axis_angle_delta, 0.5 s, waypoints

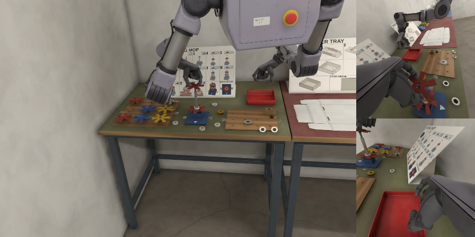R 482 -152 866, -34 22 -92, 62 78 -4, 21, tips 15 22 108, 23 71 109, 5 43 74, -11 40 66, -27 37 59. L 321 233 965, -30 -10 -95, -42 91 3, 19, tips 14 -23 124, 22 -68 125, 5 -45 63, -12 -42 56, -28 -40 51. Base. Camera -994 308 1494, 88 2 -47, -4 -99 -10

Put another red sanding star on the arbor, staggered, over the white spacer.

right position: 0.1 0.0 0.0; gripper: 2.1; thumb: -0.1 -0.1 0.0; index: 0.0 0.0 0.0; middle: 0.0 0.0 0.0; ring: 0.0 0.0 -0.1; little: 0.0 0.0 0.0
left position: 0.0 -0.1 -3.7; rotation: 0.78 0.37 0.50 0.2; gripper: 0.3; thumb: 0.3 -1.4 -0.3; index: -0.1 1.3 -0.4; middle: 0.0 0.0 0.0; ring: 0.0 0.0 0.0; little: 0.0 0.0 0.0
base: 0.0 0.0 0.0
